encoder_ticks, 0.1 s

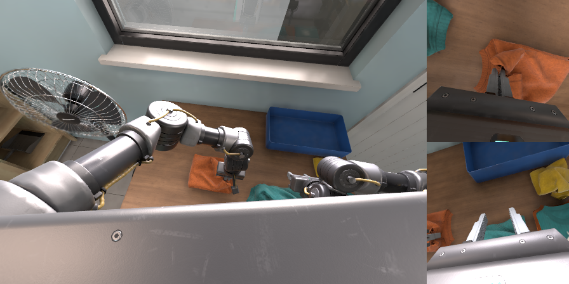R joints 22 56 -70 139 -83 -88 172, 299 -340 151, 56 -13 -82, -21 -98 1, 49. L joints 62 -19 -118 69 -68 -20 -10, 341 -79 42, 2 7 -100, 21 98 7, 3. Torso joints 882. Base. Camera 115 -4 799, 48 -3 -88, -6 -100 0
2296,2686,1246,3635,1101,1049,4006,49,2750,1828,705,2839,1271,1826,1939,3,882,0,0,2048

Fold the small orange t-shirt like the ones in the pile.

2296,2686,1246,3635,1099,1049,4008,49,2750,1827,705,2837,1271,1826,1939,18,882,0,0,2048
